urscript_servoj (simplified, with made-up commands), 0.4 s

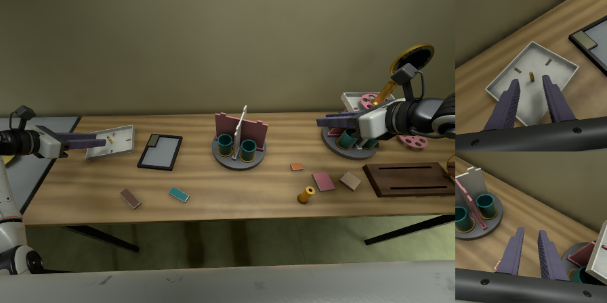R joints 108 82 -123 122 -116 32 27, 515 -294 184, 66 32 -68, 43 -90 0, 25. L joints 20 26 27 77 52 -83 121, 566 442 58, 60 -37 -71, -53 -85 0, 40. Torso joints 383. Base. Camera 143 -2 562, 58 -2 -81, -3 -100 0
right: servoj([1.8881, 1.4370, -2.1461, 2.1297, -2.0192, 0.5499, 0.4655])
right: rq_move(206)
left: servoj([0.3498, 0.4491, 0.4632, 1.3414, 0.9062, -1.4562, 2.1132])
left: rq_move(176)
set_torso([0.383])
set_base([0.000, 0.000, 0.0000])

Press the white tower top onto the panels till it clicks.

left: servoj([0.4088, 0.4071, 0.4051, 1.2117, 0.8598, -1.3610, 2.0727])
left: rq_move(208)
set_base([0.000, 0.000, -0.0002])
